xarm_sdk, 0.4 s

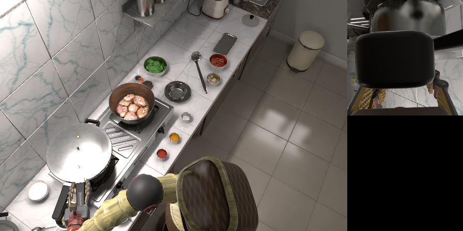R 540 230 316, 56 -75 -35, 80 59 0, 53. Base. Camera 36 432 1618, 21 -48 -85, -88 -46 4
arm.set_servo_cartesian([539.7, 230.3, 315.9, -179.3, 69.5, 127.2])
arm.set_gripper_position(342)
base.move(0.0, 0.0, 0.0)

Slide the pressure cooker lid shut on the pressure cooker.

arm.set_servo_cartesian([538.2, 235.9, 325.4, -178.8, 69.6, 127.6])
arm.set_gripper_position(620)
base.move(0.0, 0.2, 0.0)
